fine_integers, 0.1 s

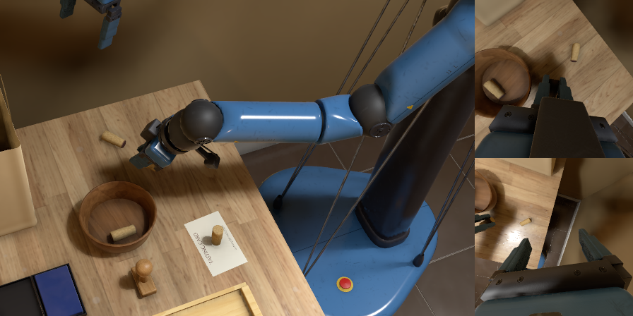R 675 -217 234, 24 3 -97, 44 -89 8, 94. L 643 8 79, 35 -41 -85, -76 -65 0, 20. Camera 955 859 1359, -31 -50 -81, -91 41 10
67534,-21678,23446,30080,7138,3770,9400,64324,833,7938,25541,-11785,7391,1987

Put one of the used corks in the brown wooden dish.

67585,-21663,23419,30076,7137,3767,9400,66772,4793,9898,26135,-10834,7558,50
